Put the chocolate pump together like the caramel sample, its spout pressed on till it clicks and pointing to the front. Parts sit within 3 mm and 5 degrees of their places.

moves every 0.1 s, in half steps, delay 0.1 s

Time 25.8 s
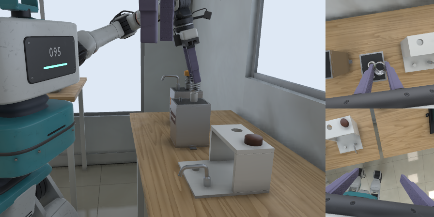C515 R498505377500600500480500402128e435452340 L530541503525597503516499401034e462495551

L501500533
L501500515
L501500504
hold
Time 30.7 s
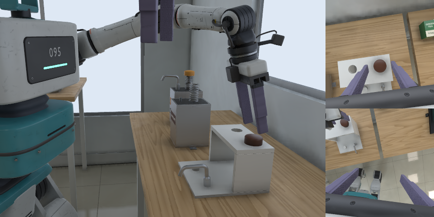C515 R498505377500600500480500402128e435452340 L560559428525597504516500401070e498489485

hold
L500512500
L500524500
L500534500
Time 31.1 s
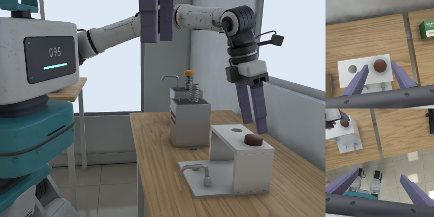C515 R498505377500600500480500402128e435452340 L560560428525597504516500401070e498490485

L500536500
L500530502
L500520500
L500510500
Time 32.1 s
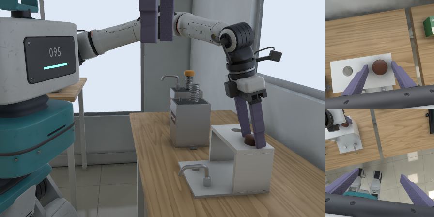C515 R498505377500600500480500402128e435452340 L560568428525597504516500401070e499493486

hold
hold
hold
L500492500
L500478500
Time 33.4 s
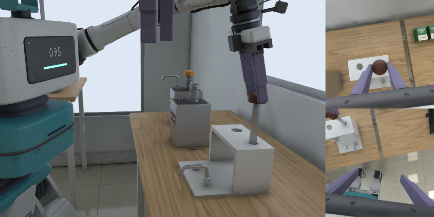C515 R498505377500600500480500402128e435452340 L560538428525597504516500401044e495482482

L482418547
L476432566
L471448580
L465462587
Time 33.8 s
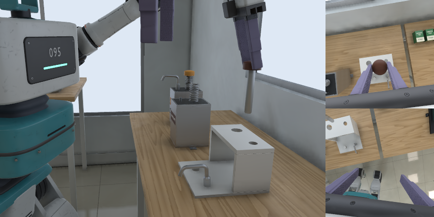C515 R498505377500600500480500402128e435453340 L557520437526597504516500401044e490474488

L465474591
L464480593
L462486594
L462490594e460504584
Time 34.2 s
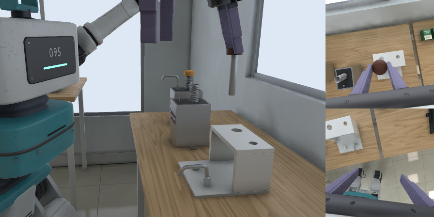C515 R498505377500600500480500402128e435453340 L549513457526597504516500401044e484471508

L464494595e459508579
L464496595e460516575
L462498594e458524573
L462500594e457528569
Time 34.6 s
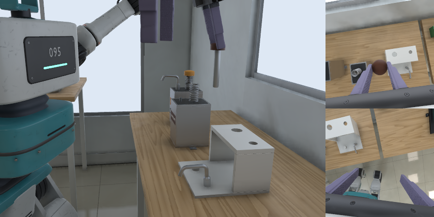C515 R498505377500600500480500402128e435452340 L541511478526597504516500401044e475474526

L464500593e458530563
L465502591e457534558
L469502579
L475500560
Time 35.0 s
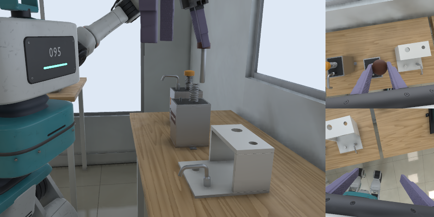C515 R498505377500600500480500402128e435452340 L533512499526597504516500401044e466481541

L484500539
L492500521
L498498508
L500498502
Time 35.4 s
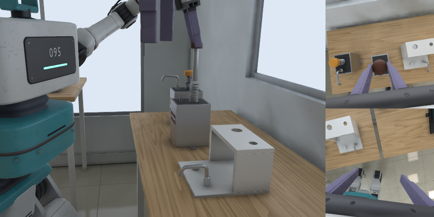C515 R498505377500600500480500402128e435453340 L530512509525597504516500401044e462485546

hold
hold
hold
L500518500
L500540500
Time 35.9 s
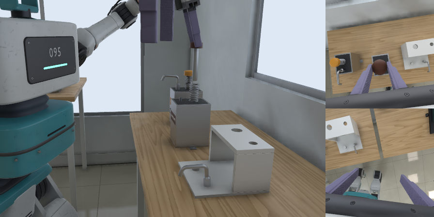C515 R498505377500600500480500402128e435452340 L530512509525597504516500401044e462485546

L500552500
L500556500
L500558500
L498558500
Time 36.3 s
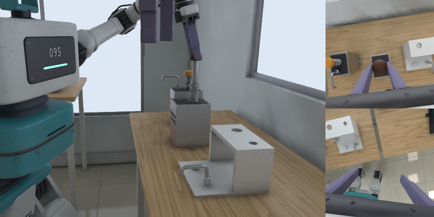C515 R498505377500600500480500402128e435452340 L530524509525597504516500401044e461491549

L498558500e489522514
L500556500e489520512
L500554500e492522511
L500550500e492522511
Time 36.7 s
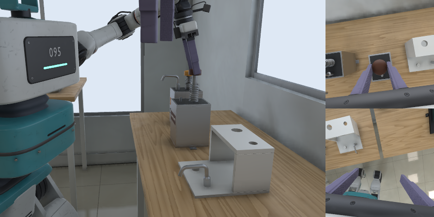C515 R498505377500600500480500402128e435452340 L529537509525597504516500401044e459496552

L500536500
L500522500
L500510500
hold
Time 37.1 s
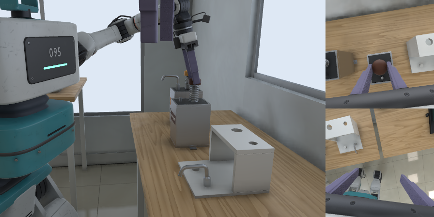C515 R498505377500600500480500402128e435453340 L530544509525597504516500401044e458500554

hold
L498500500500500500515
hold
hold
hold
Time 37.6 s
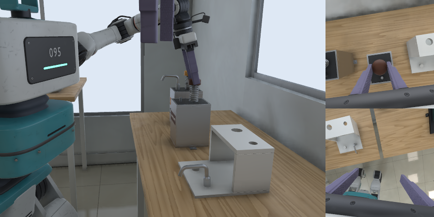C515 R498505377500600500480500402128e435453340 L529544509526597504516500401044e458500554

hold
hold
L500490498
L500470498
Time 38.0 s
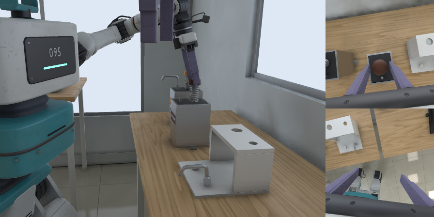C515 R498505377500600500480500402128e435452340 L529544509525597504516500401059e458500554

L501460478
L502464443
L502476413e536450463
L503490398e542448454
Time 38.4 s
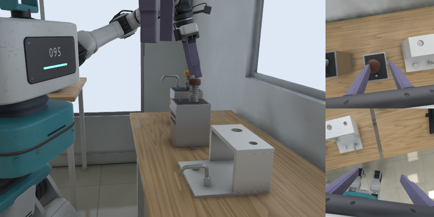C515 R498505377500600500480500402128e435452340 L530536501526597504516500401059e461495551

L501498396e543454450
L501502396e545458442
L502502394e544460438
L502502394e545466434
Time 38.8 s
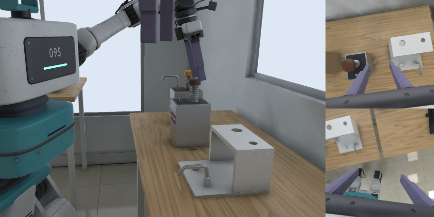C515 R498505377500600500480500402128e435453340 L530536478525597505516501401059e471484539

L501508396e543470429
L501514396e540476425
L501522398e539482422
L503530400e537490422
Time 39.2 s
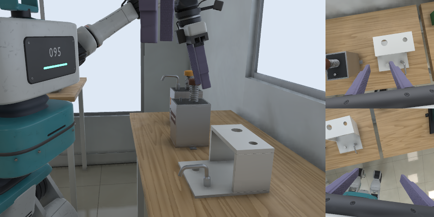C515 R498505377500600500480500402128e435452340 L529538454525597505516501401059e481477522

L502540404e534498423
L500552410e534508425
L502566423e530516433
L501578435
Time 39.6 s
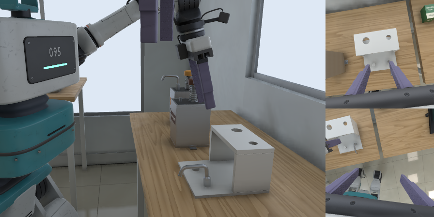C515 R498505377500600500480500402128e435452340 L529548434525597505516501401059e489476504

L502588451
L501594467
L500588482
L499570494
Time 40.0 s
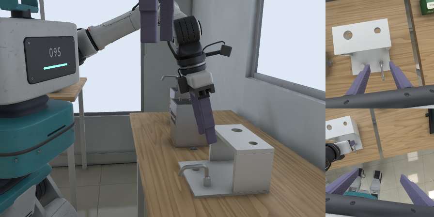C515 R498505377500600500480500402128e435452340 L530568424525597505516501401059e495483493

L500546500
L500524500
L500508500
L500502500
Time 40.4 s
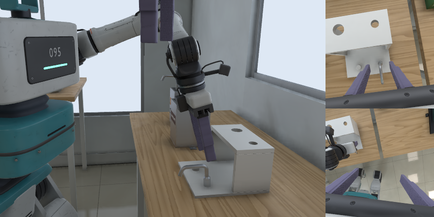C515 R498505377500600500480500402128e435452340 L530577424526597504516500401059e497488491

hold
hold
L500516500500500500477
L500536502e505512495
L500552500e508518491
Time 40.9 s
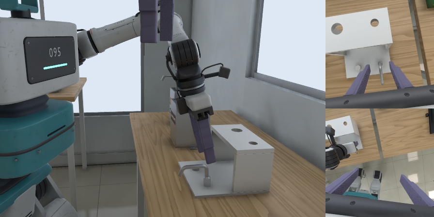C515 R498505377500600500480500402128e435452340 L530579424525597504516500401059e498489491

L500556500e508522489
L500544500
L500528500
L500514500
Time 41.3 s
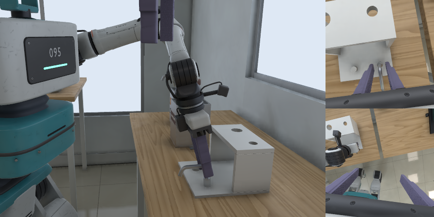C515 R498505377500600500480500402128e435453340 L530590424525597504516500401036e499493489

hold
hold
hold
L500498500500500500464
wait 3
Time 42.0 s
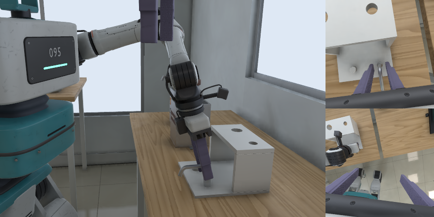C515 R498505377500600500480500402128e435453340 L530591424526597504516500401036e499494488

hold
hold
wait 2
L500494500
L500480500
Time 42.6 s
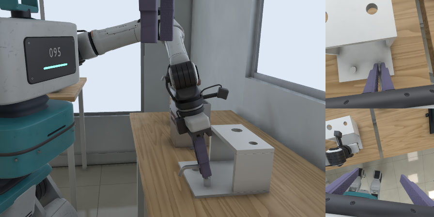C515 R498505377500600500480500402128e435453340 L530591424526597504516500401009e499494488

L500458500
L500436502
L498420508500500502500
L497408516
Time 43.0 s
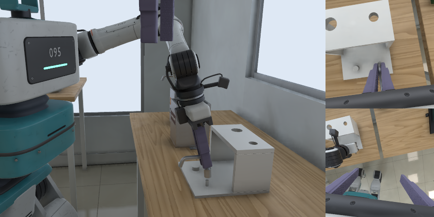C515 R498505377500600500480500402128e435453340 L530584424526597504516500401009e498490490

L494408529499500504500
L491412543e473462550
L490422559499500504500e469466559
L487434571501500504500
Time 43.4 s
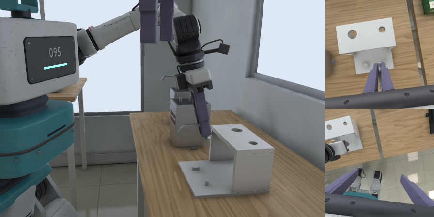C515 R498505377500600500480500402128e435452340 L529562430524597503516499401009e493482500

L485446581501500506500
L483458588
L484468595501500504500
L484478597501500504500e457512579
